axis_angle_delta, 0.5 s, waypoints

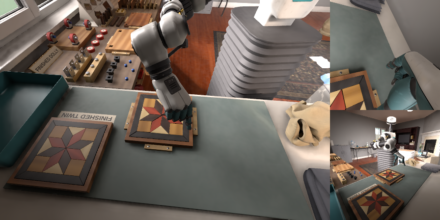R 467 -536 153, -1 1 -100, 83 56 0, 70, tips 15 -12 123, 15 102 125, 6 44 74, -10 40 66, -21 39 60. Base. Camera 759 -602 538, -63 6 -77, 8 100 1

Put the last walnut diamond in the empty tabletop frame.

position: 0.7 0.7 0.1; rotation: 0.36 -0.92 0.13 0.1; gripper: 7.0; thumb: 0.0 0.0 0.0; index: 0.0 0.4 -0.1; middle: 0.0 0.0 0.0; ring: 0.0 0.0 0.0; little: 0.0 0.0 0.0
base: 0.0 0.0 0.0
